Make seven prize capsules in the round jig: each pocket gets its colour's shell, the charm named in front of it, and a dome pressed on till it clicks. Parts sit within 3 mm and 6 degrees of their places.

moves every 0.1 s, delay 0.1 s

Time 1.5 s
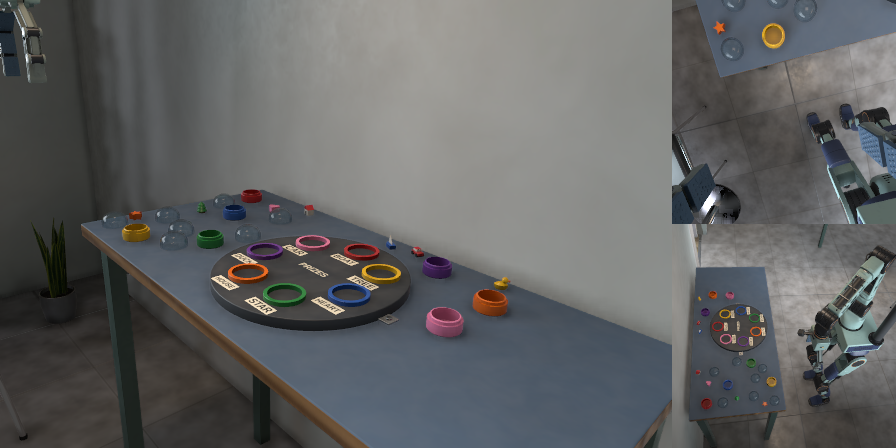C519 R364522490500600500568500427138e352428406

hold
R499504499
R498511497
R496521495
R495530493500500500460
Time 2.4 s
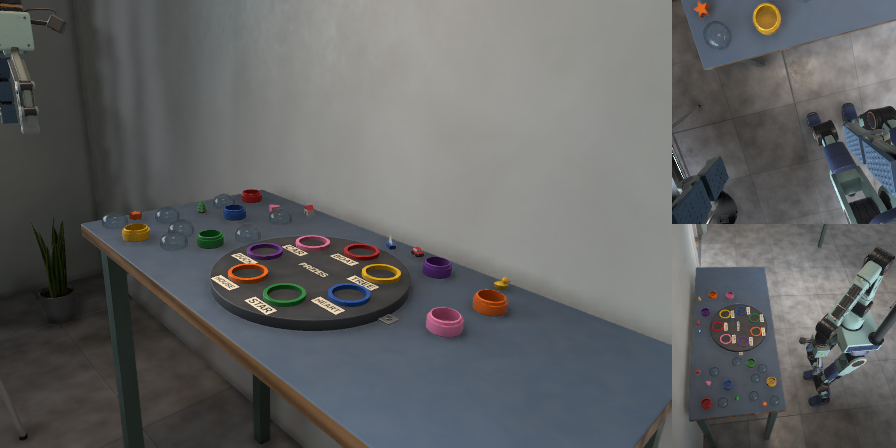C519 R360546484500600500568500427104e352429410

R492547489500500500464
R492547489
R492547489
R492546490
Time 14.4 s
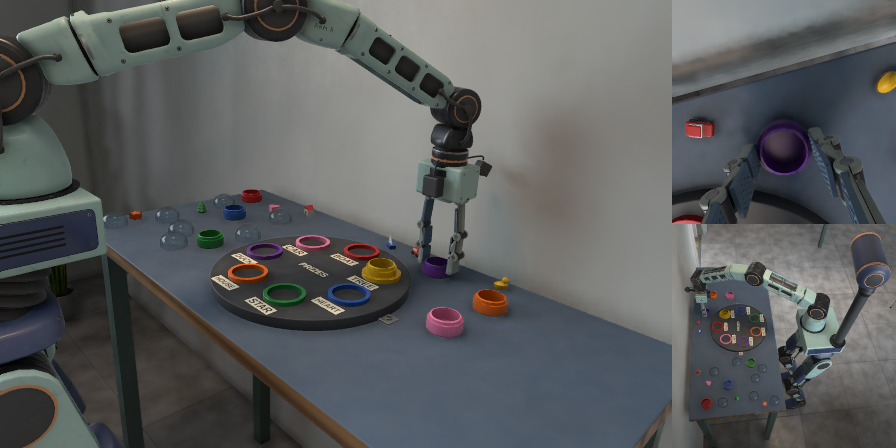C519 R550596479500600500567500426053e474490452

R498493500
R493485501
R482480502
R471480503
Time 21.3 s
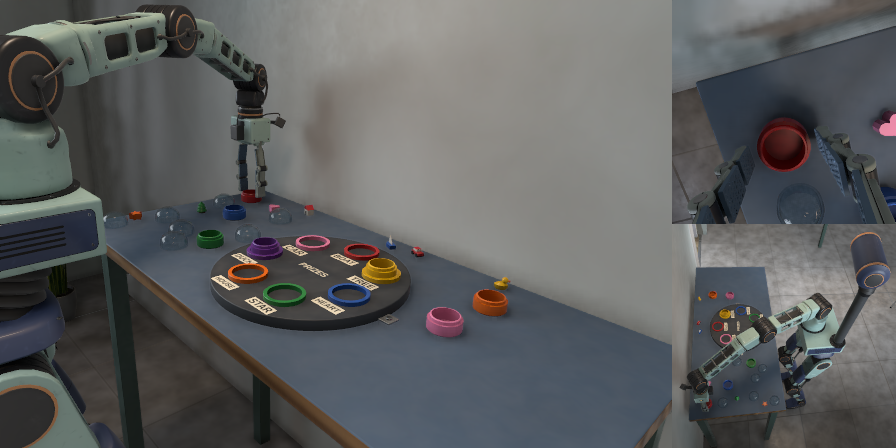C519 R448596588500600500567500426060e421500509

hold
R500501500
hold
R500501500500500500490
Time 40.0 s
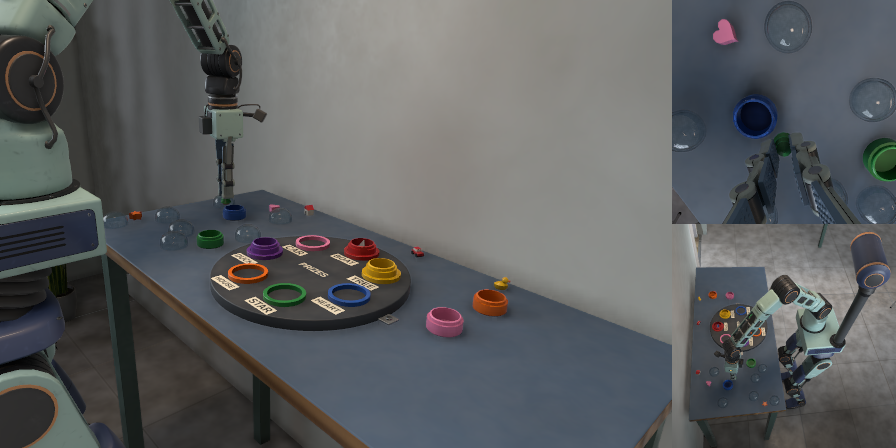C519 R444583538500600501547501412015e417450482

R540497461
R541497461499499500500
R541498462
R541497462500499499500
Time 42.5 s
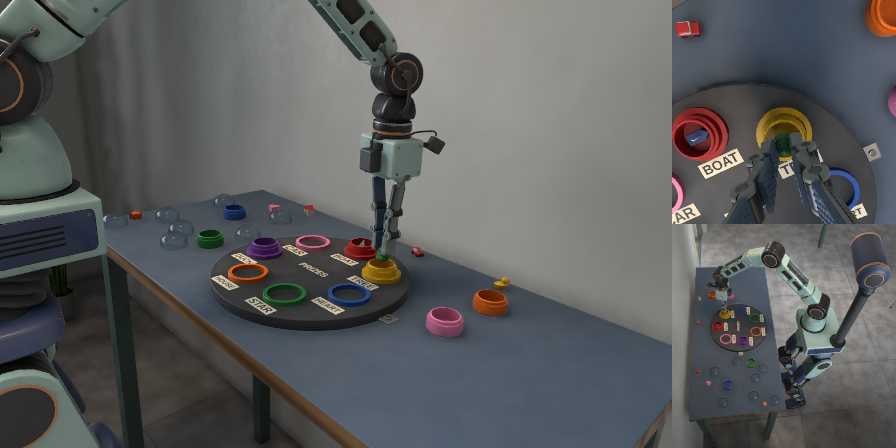C519 R522583464500600500552500414015e457456444

R499516500
R500516500
R500510500
R500504500
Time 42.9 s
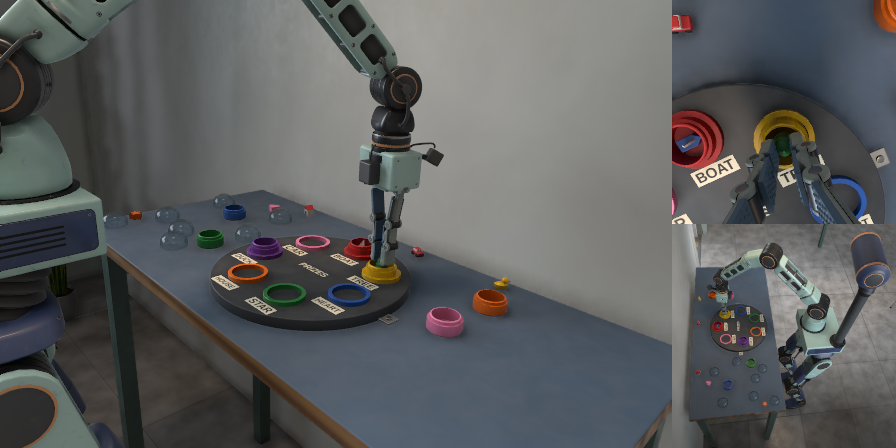C519 R522588464500600500552500414015e459459445

R500502500500499500510
R500501500500499500509
R500501500500500500500
hold
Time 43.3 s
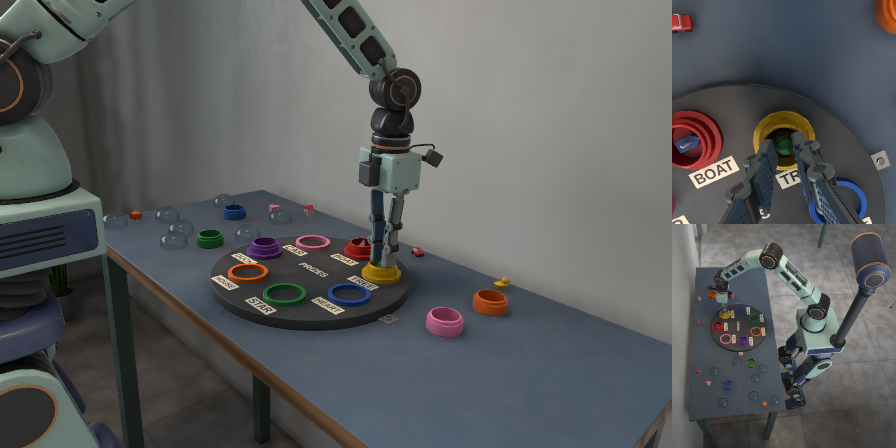C519 R522588464500600500552500415024e459459445

hold
hold
R499497501
R498493503500500500490
R498493503500500500485
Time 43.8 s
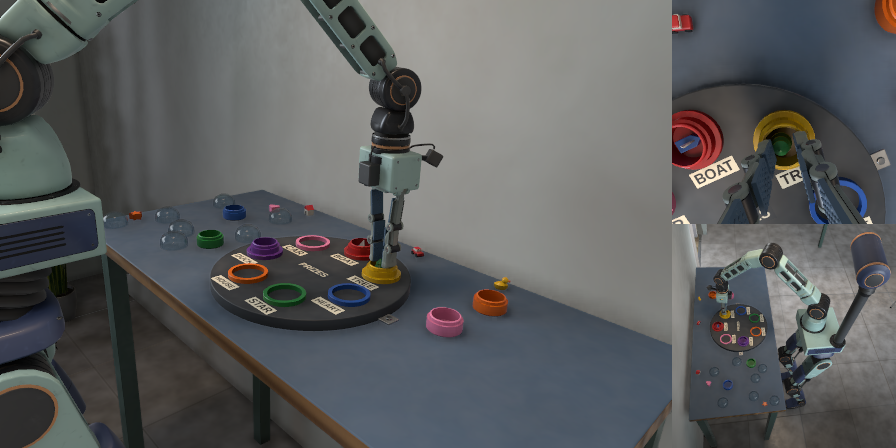C519 R522588464500600500552500415024e459458445

R499497501
hold
hold
R500503500
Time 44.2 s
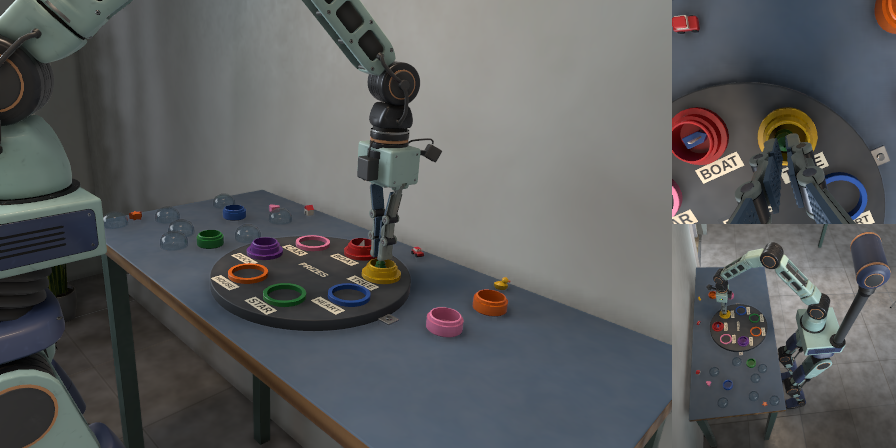C519 R521586465500600500552500415008e458458445

R500506500
R500506500
R500504500
R500503499
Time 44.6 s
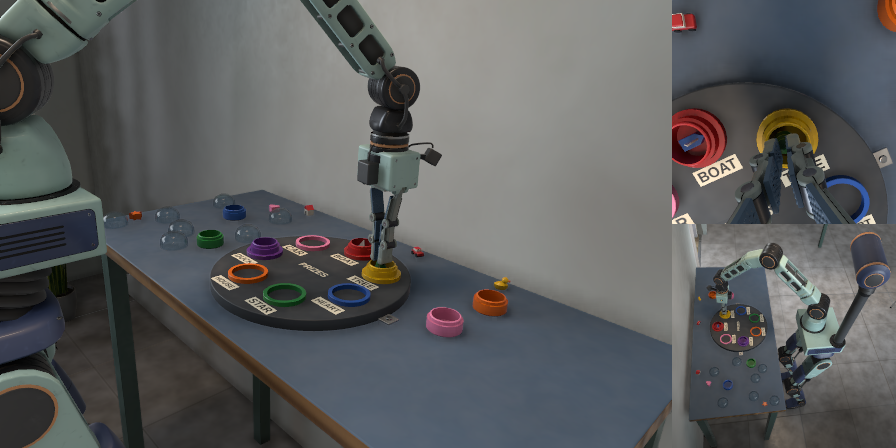C519 R521588465500600500552500415008e459459445

R501503498
hold
R501502497
R501499498
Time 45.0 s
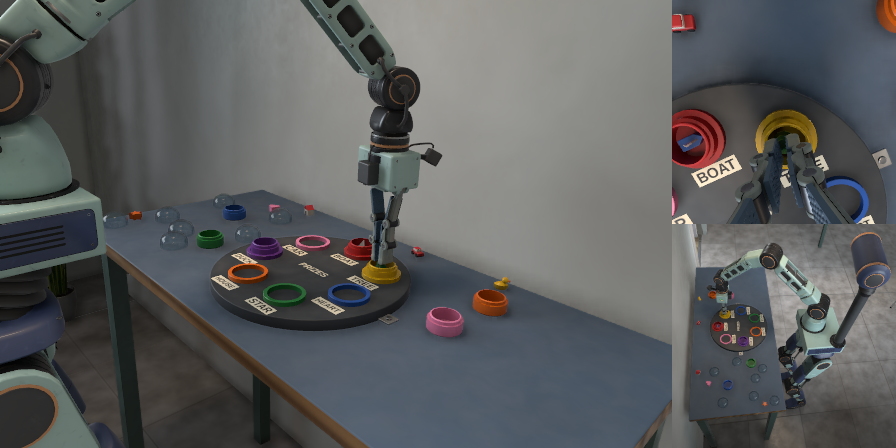C519 R522588464500600500552500415008e459459445

R501495498500500500516
R500491500
R500490500
R500494500
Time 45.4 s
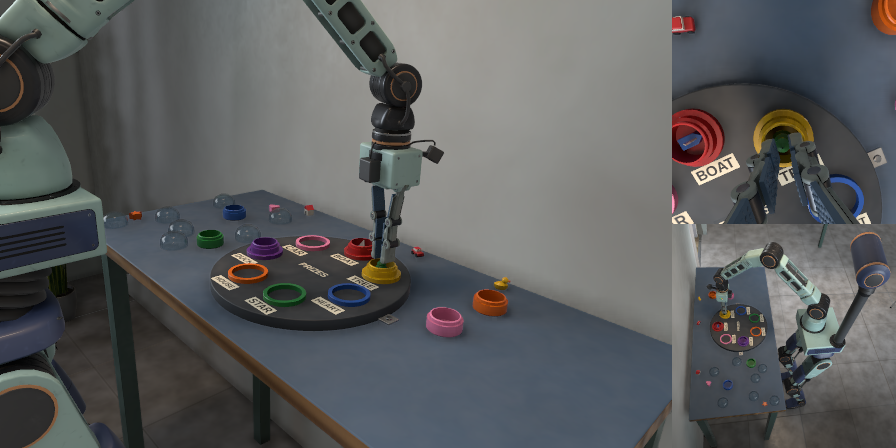C519 R522586464500600500552500415024e458457444

hold
hold
hold
R507499500
R516498500
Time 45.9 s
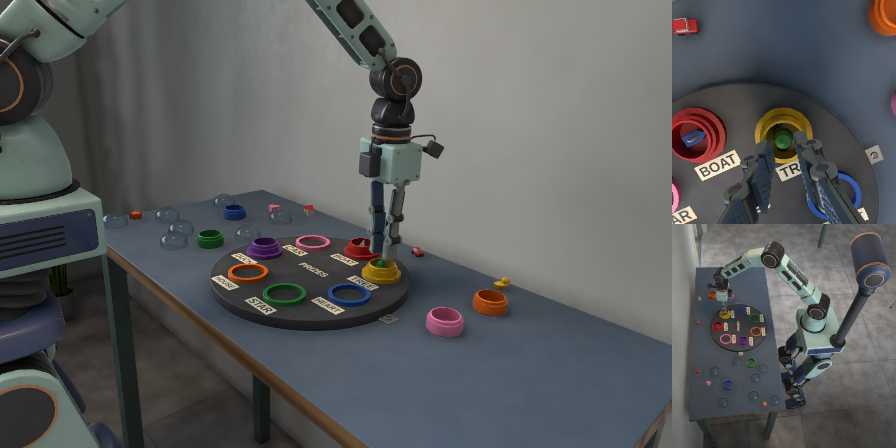C519 R522585464500600500552500415024e458458444

R527497499500499500500
R535495499500497500540
R536497499500497500540
R530501499500498500540
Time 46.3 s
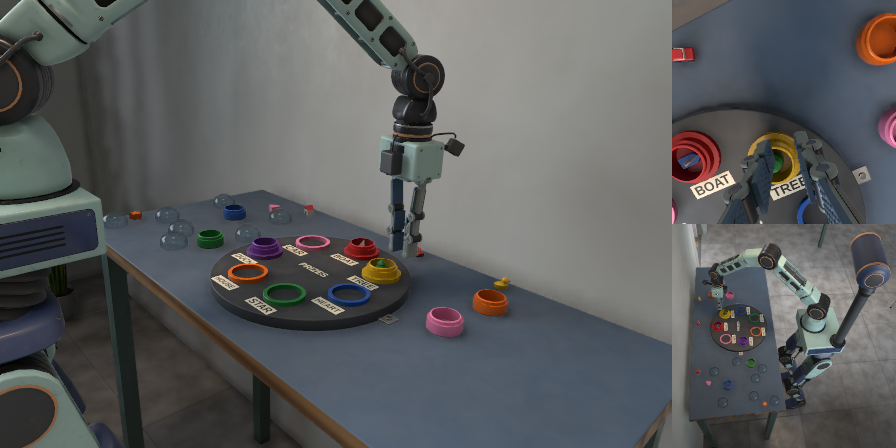C519 R535583463500600500554500416026e465466444

R520504499500498499537
R511505499
R504504500500499499500
hold
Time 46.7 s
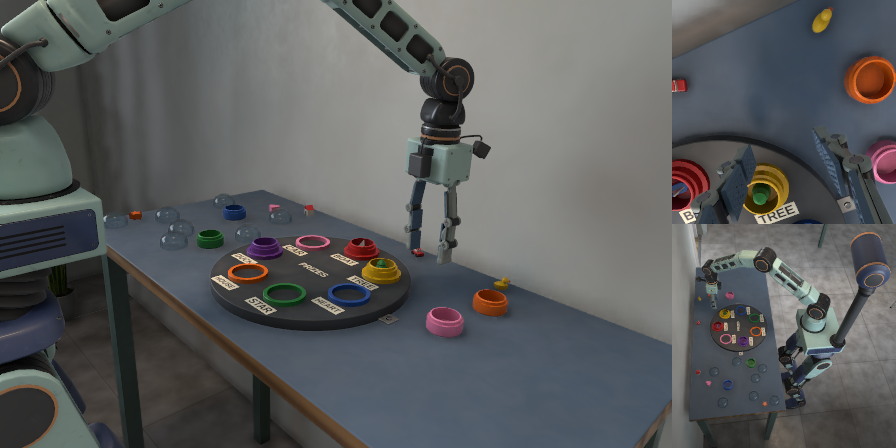C519 R542585463500600500556500417068e468471443

hold
hold
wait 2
B500498500
B500493500
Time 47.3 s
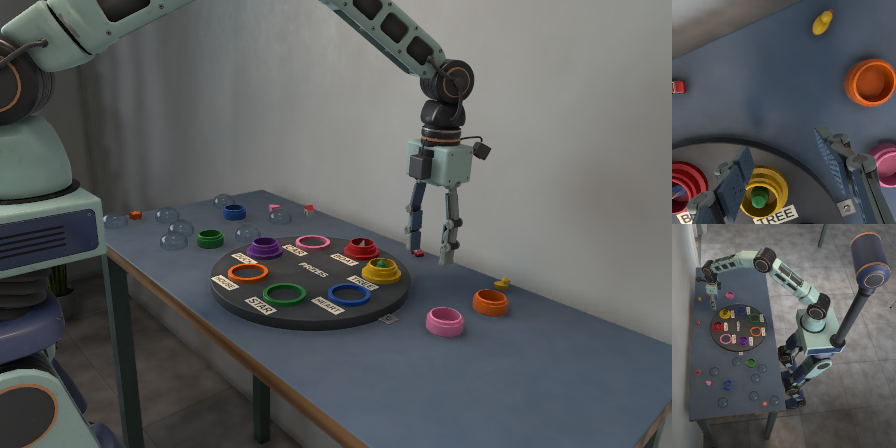C519 R542585463500600500557500418068e468471443

B501486500
B503479499
B504473499
B504469499
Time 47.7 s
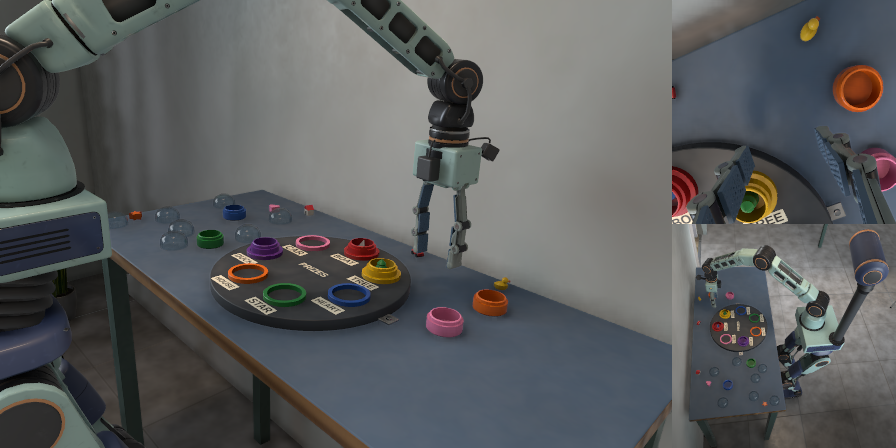C519 R547585458500600500556500417068e474471438

B504467500
B504467500
B504469499
B504473499
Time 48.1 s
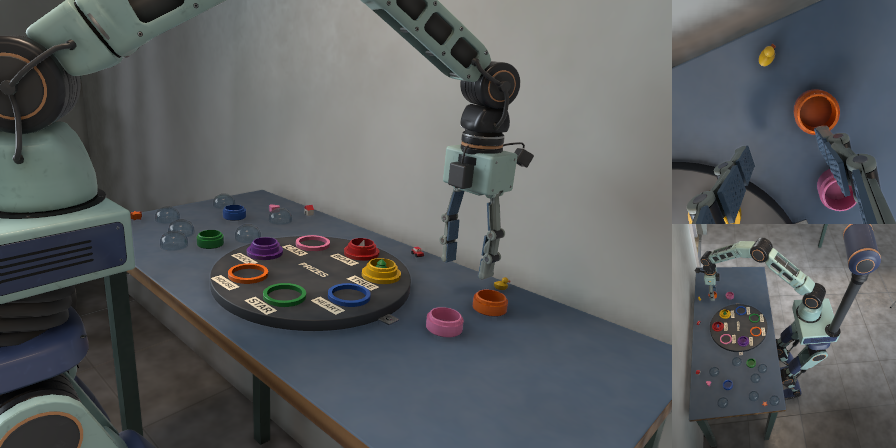C519 R559585449500600500556500417068e485471428

B503478500
B502485500
B501492500
hold
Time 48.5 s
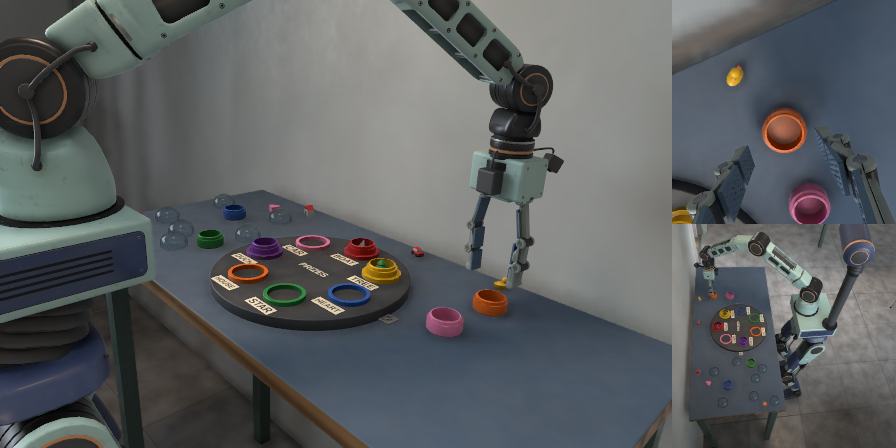C519 R565585443500600500556500417068e491471424

hold
hold
hold
hold
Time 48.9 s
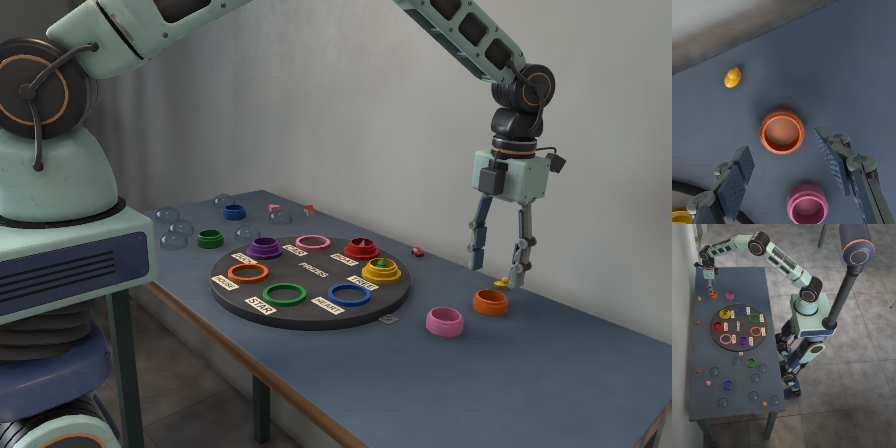C519 R565585443500600500556500417068e491471424

R501507502500498500500
R501514503500496500500
R501520502
R501520501
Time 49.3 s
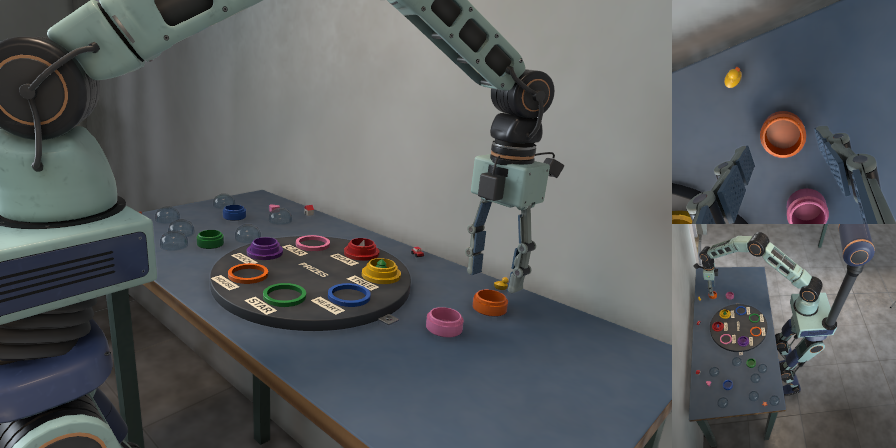C519 R566589444500600500559500419068e493474424

R500518500
R500514500500500500478
R500508500
R500504500
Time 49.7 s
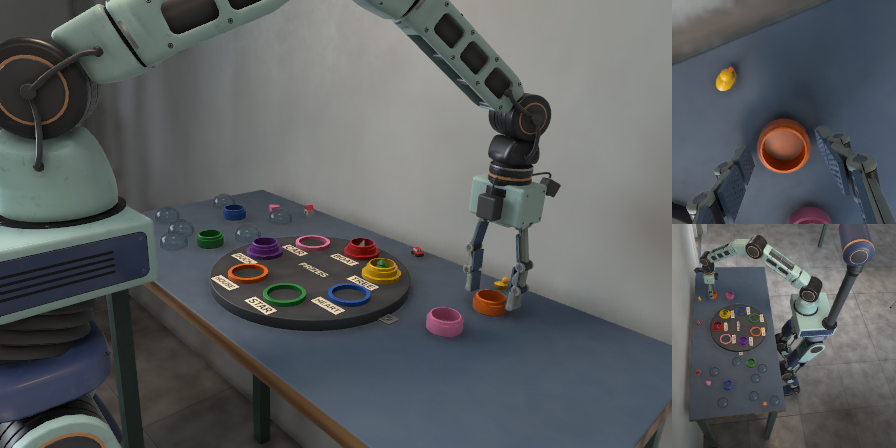C519 R566596444500600500559500419064e495478425

hold
hold
hold
hold
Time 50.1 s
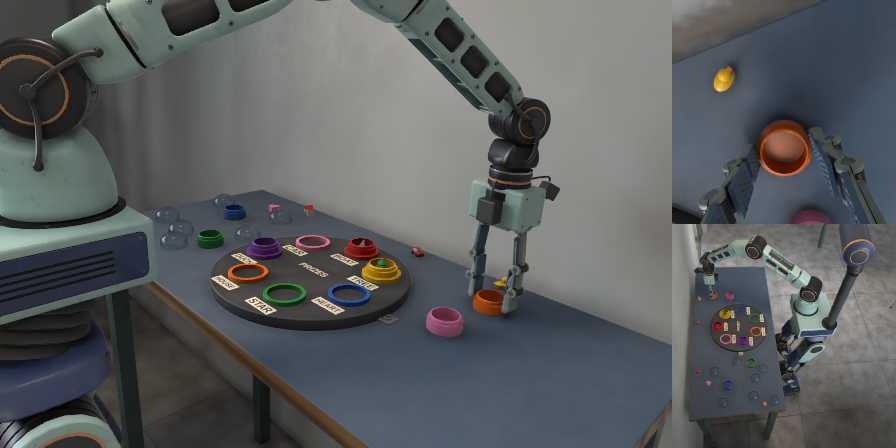C519 R566596444500600500559500419054e495478425

R499493500
R497484500
R490474502
R480470503500499500500
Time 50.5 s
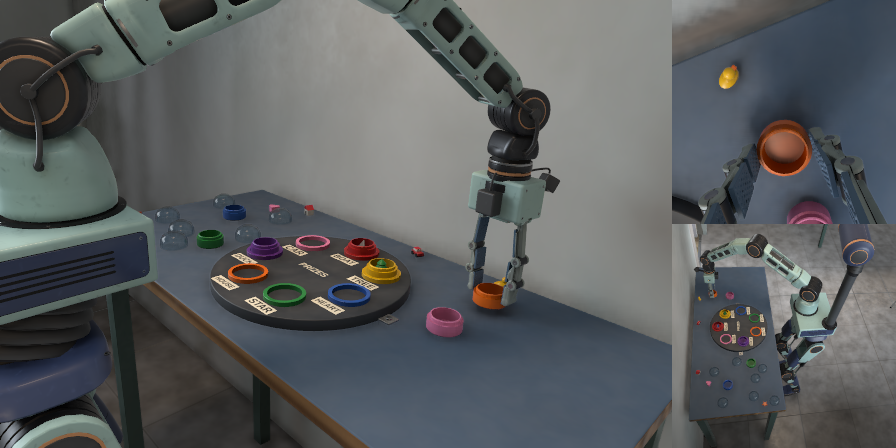C519 R564590444500600500559500419054e492473425

R467471506
R456477507
R451486508
R449492509
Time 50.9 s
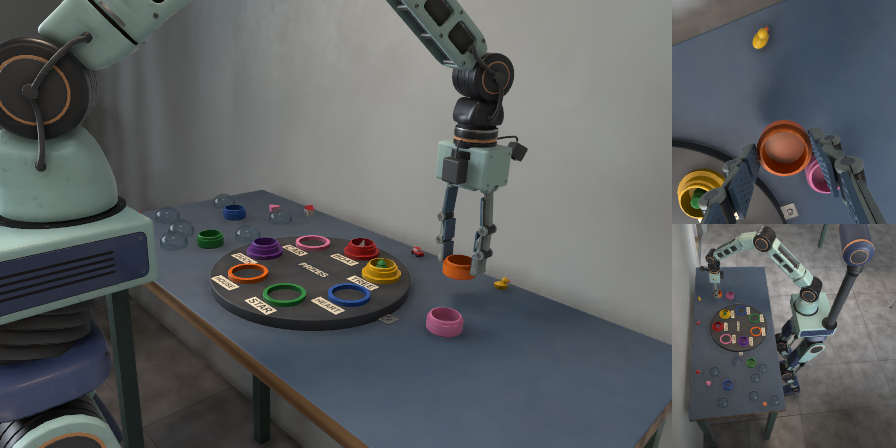C519 R547580447501600500560500420054e480456425

R448498509
R448500509500499501500
R448502509
R449502508
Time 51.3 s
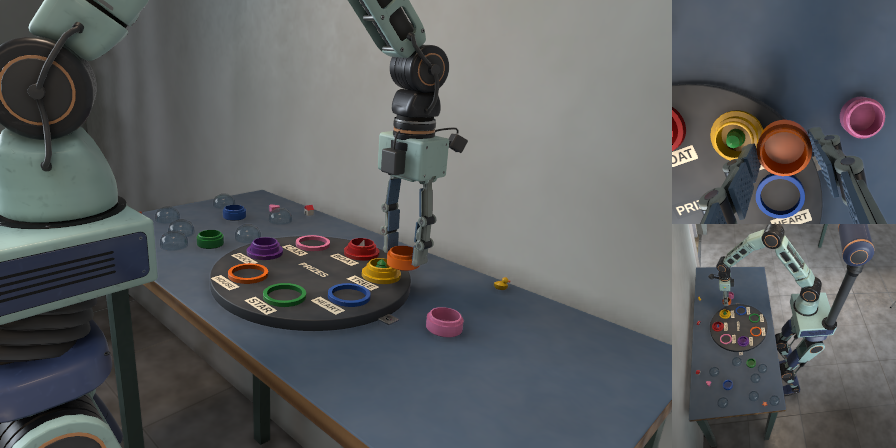C519 R524580451501600500561500420054e468445426

R449502509
R447502509
R448502509
R448502508500499501500
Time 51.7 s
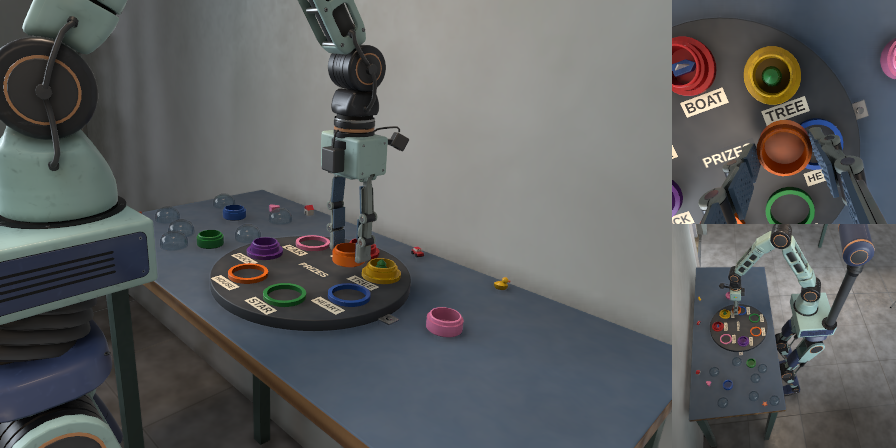C519 R501581455501600500560500420054e456439428

R449503508
R448503509
R449505509
R450507508
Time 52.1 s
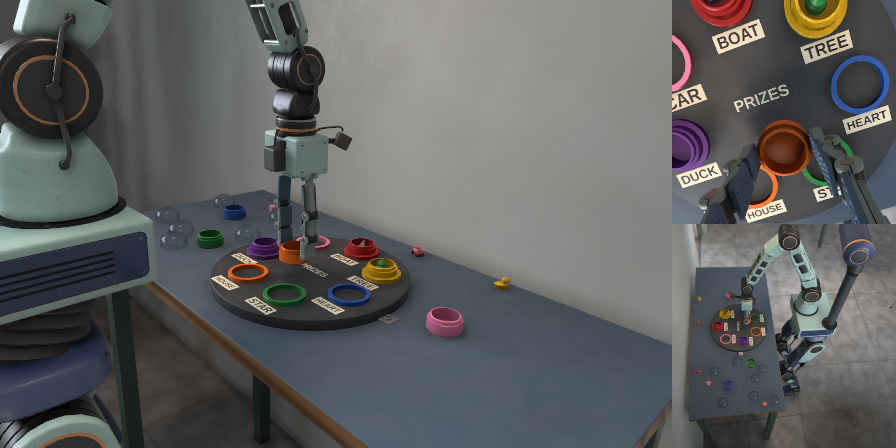C519 R479582459501600500561500421054e446435430

R458509507
R469510506
R482510503500499501500
R491508501
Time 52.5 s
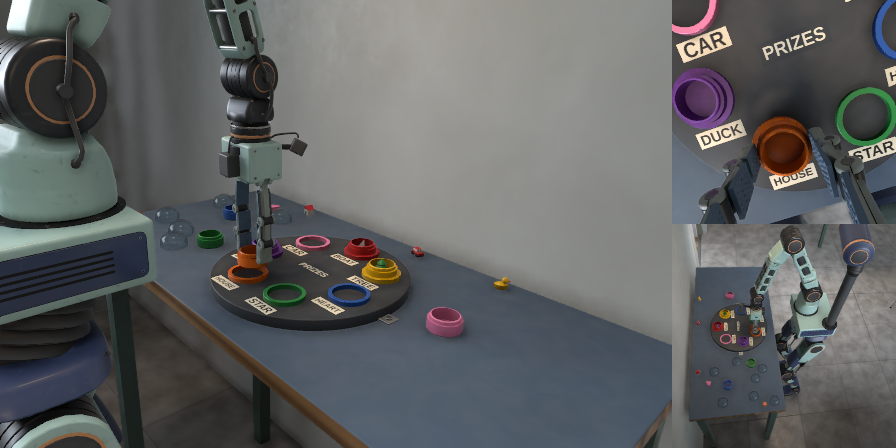C519 R464587461500600500562500421054e442435435

R497505501
hold
R500500500
hold
hold
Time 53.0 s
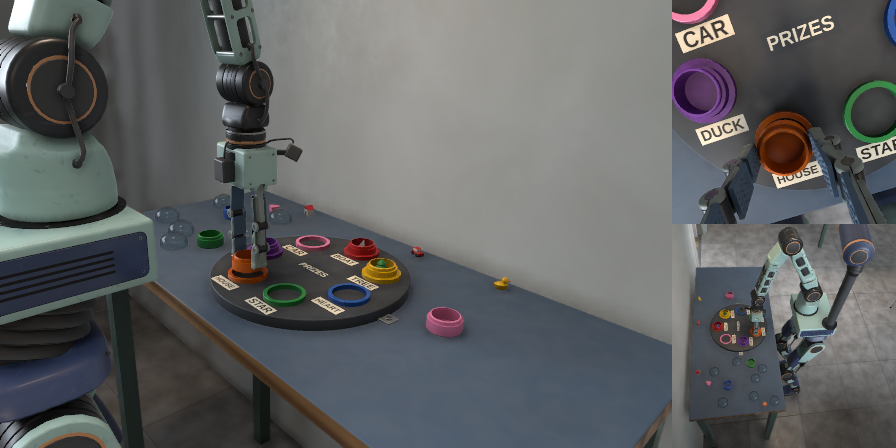C519 R464588461500600500562500421054e443436436

R500504499
R500508499
R500510499
R500508500500500500510
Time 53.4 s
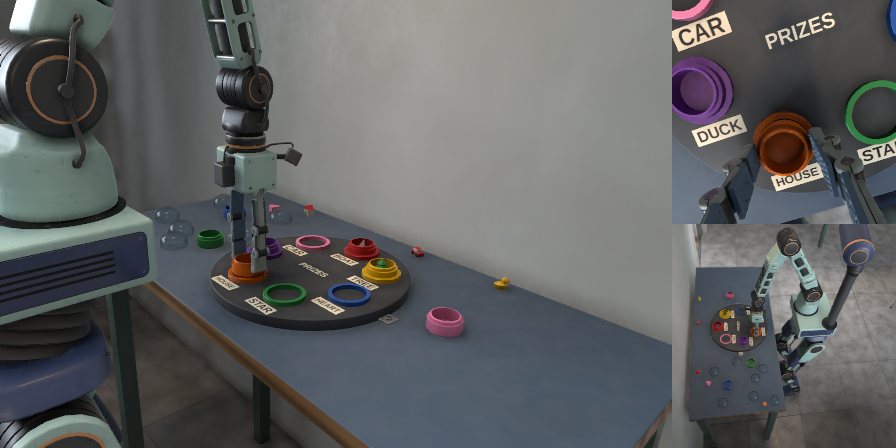C519 R464590461500600500562500421054e445437438

R500504500
hold
hold
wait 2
R500494501
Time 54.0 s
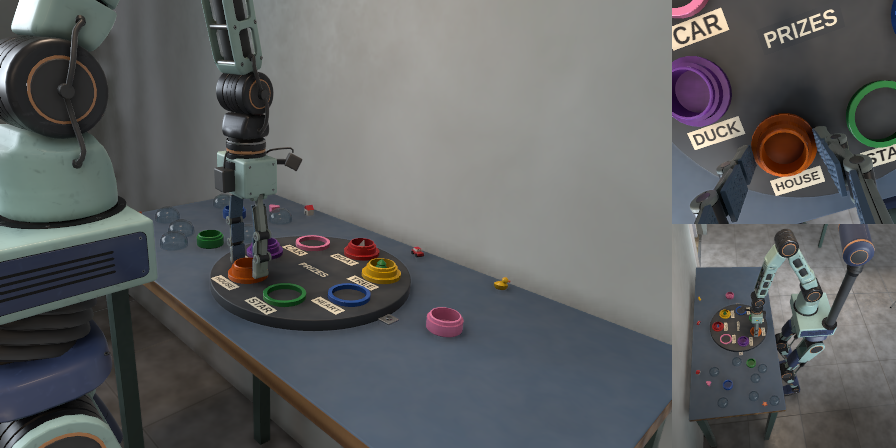C519 R464591461500600500562500421064e445438439

R499487503
R494483511
R488484521500500500504
R482490531
